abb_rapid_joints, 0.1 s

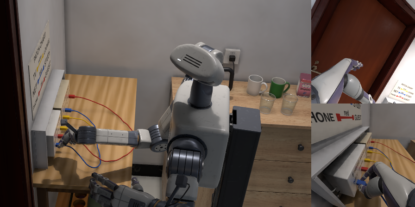R joints 18 14 -27 98 -28 -89 120, 602 -247 93, 62 5 -78, 9 -100 1, 1, tips 15 37 123, 16 60 125, 7 45 62, -10 43 56, -22 42 51. L joints -1 39 92 135 114 -93 61, 245 391 536, 53 -82 -24, -84 -45 -32, 96, tips 15 12 123, 21 -106 124, 4 -106 125, -13 -107 122, -28 -104 102. Torso joints 790. Camera 79 1331 1421, 7 -83 -55, -99 -13 8
T_ROB_R: MoveAbsJ [17.9,14.0,-27.1,97.6,-28.2,-89.4,120.0], vmax, fine, tool0;
T_ROB_R: g_MoveTo 0.6;
T_ROB_R: Set_thumb [14.5,36.6,123.2];
T_ROB_R: Set_index [15.6,59.7,125.4];
T_ROB_R: Set_middle [6.6,44.8,62.5];
T_ROB_R: Set_ring [-10.3,43.0,55.9];
T_ROB_R: Set_little [-22.0,41.5,51.0];
T_ROB_L: MoveAbsJ [-1.0,39.1,92.1,134.6,114.0,-92.9,61.1], vmax, fine, tool0;
T_ROB_L: g_MoveTo 96.0;
T_ROB_L: Set_thumb [15.0,12.0,123.1];
T_ROB_L: Set_index [21.1,-105.7,124.2];
T_ROB_L: Set_middle [4.0,-106.2,125.3];
T_ROB_L: Set_ring [-12.6,-106.9,121.5];
T_ROB_L: Set_little [-28.2,-104.4,102.2];
Set_torso [789.7];

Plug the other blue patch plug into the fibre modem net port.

T_ROB_R: MoveAbsJ [19.4,13.2,-27.4,95.3,-28.0,-88.2,120.1], vmax, fine, tool0;
T_ROB_R: g_MoveTo 0.0;
T_ROB_R: Set_thumb [19.5,69.6,106.2];
T_ROB_R: Set_index [22.8,24.3,106.2];
T_ROB_R: Set_middle [6.6,44.8,62.3];
T_ROB_R: Set_ring [-10.4,43.2,55.4];
T_ROB_R: Set_little [-21.3,40.8,51.3];
T_ROB_L: MoveAbsJ [-1.0,39.0,91.3,134.4,113.4,-92.6,60.6], vmax, fine, tool0;
T_ROB_L: Set_index [21.1,-105.6,124.2];
